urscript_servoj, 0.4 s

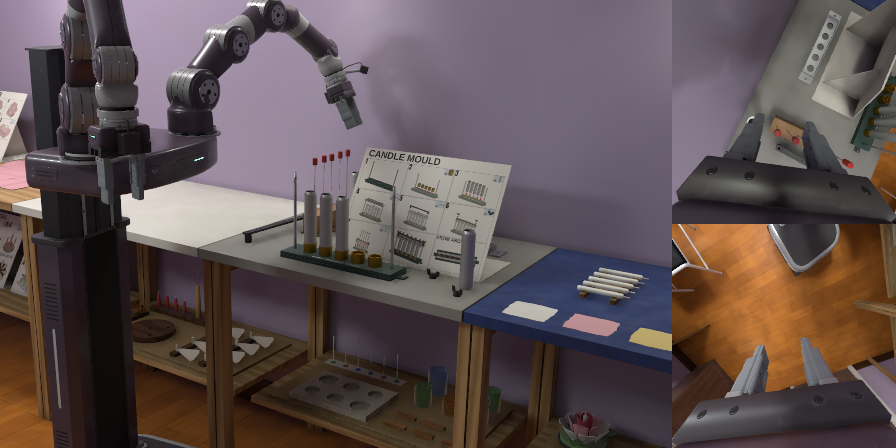R joints 40 22 -13 133 0 38 -15, 299 -387 315, 0 0 -100, 42 91 0, 47. L joints 77 47 4 68 29 56 93, 272 697 304, 42 3 -91, 9 -100 2, 54. Torso joints 811. Base. Camera 1227 -1514 649, -40 88 -26, 91 42 1
servoj([0.6962, 0.3872, -0.2237, 2.3220, 0.0026, 0.6623, -0.2655]) # right
rq_move(128) # right
servoj([1.3388, 0.8266, 0.0752, 1.1908, 0.5040, 0.9782, 1.6303]) # left
rq_move(108) # left
set_torso([0.811])
set_base([0.000, 0.000, 0.0000])

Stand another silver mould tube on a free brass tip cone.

servoj([0.6955, 0.3900, -0.2289, 2.3252, 0.0009, 0.6608, -0.2634]) # right
servoj([1.3766, 1.1698, -0.1207, 1.0419, 0.4970, 0.9159, 1.7581]) # left
set_base([0.000, 0.000, 0.0002])
